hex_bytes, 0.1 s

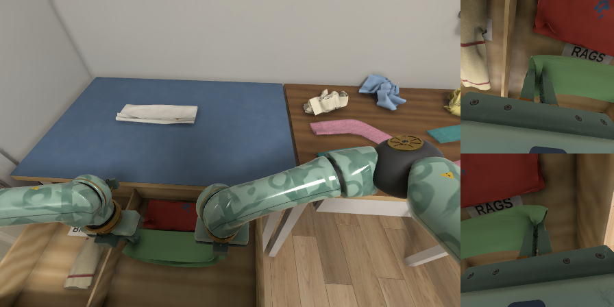R -20 556 163, -3 100 0, 100 3 -7, 5. L -250 552 178, 8 100 0, 100 -8 -5, 10. Base. Head 5 50. Camera 1278, 0 77 64, 100 0 0

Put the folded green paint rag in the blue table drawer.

803804815800800800F477FF7FC818800800800ECE800800800800800
